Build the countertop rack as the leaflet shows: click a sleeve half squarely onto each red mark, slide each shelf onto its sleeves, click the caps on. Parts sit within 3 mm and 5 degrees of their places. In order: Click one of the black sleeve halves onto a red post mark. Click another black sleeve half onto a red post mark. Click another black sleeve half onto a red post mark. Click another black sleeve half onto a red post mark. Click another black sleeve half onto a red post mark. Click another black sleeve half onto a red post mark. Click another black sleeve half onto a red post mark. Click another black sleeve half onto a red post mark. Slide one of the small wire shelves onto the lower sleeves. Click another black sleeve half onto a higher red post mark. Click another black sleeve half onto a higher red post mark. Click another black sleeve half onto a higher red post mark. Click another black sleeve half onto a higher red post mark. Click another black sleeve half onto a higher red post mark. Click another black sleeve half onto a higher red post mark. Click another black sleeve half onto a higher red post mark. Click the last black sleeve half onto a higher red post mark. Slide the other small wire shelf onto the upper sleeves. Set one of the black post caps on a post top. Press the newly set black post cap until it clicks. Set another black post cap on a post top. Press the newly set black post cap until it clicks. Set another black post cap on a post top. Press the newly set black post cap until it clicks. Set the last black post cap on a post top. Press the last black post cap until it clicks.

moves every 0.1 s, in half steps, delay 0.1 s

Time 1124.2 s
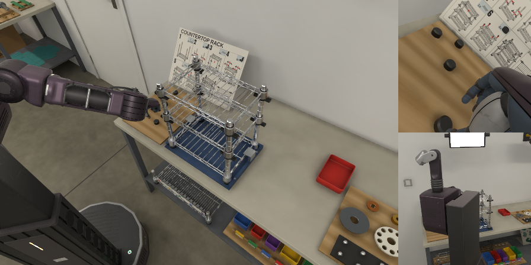C549 R432714465500600500563500578025t513514604i513566605m505537563r492534555l483533550e440634394

hold
R502522499
R505544497499498498500
R505552497
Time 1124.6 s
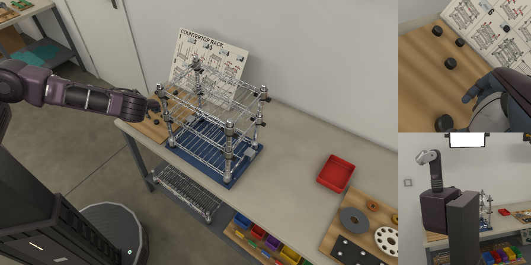C549 R433717465500600500563500578025t513514604i513566605m505537563r492534555l483533550e440635394

R505546497
R501536497
R499522498
R497510499
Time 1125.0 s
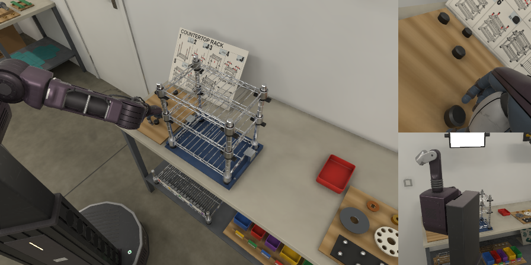C549 R434726464501600500562500578025t513514604i513566605m505537563r492534555l483533550e435642393

hold
R498500501
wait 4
R500498500
hold
hold
hold
Rt500505500i500495500
hold
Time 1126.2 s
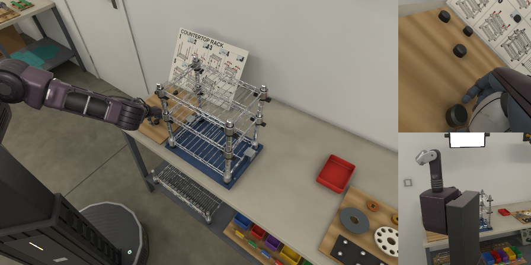C549 R434727464501600500562500578025t513514604i513566605m505537563r492534555l483533550e435643393

Rt500505500i500495500
Rt500504500i500495500
Rt500504500i500495500
Rt500504500i500495500
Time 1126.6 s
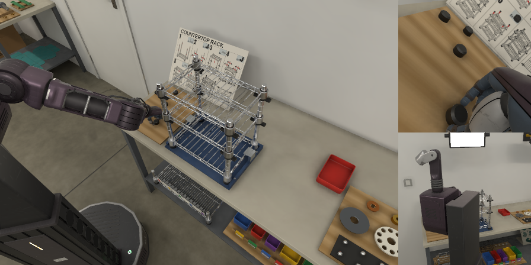C549 R434727464501600500562500578016t513519604i513560605m505536563r492534555l483533550e435643393

Rt500504500i500495500
Rt500503499i500497499m500500499
Rt500507498i501492498m500500498r499500498l500500498
Rt500508498m500500497
Rt501509498i501492498m500500497r500500497
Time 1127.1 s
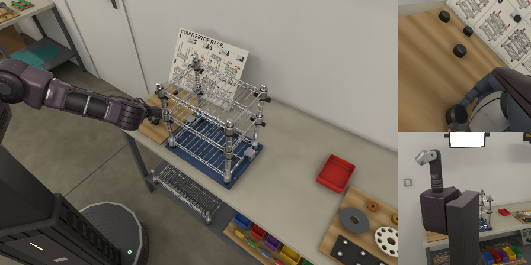C549 R434727464501600500562500578013t513521604i513557605m505536562r492534555l482533549e435643393

Ri501492498m500500497l501500498
Rm500500497r500500498
Rr500500498l501500498
Rm500500497r500500498l500500498
R498494501
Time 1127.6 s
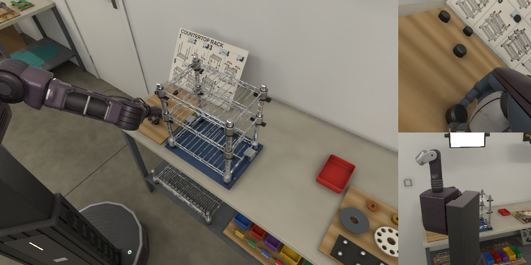C549 R434727464501600500562500578012t513522604i513556605m505537557r492534551l483533546e435643393

R498468501m500500498r500500498
R497436502500502500500
R493408507499506498500m500501498r500501498l500501499e536432512
R486392516500510496500e536426522
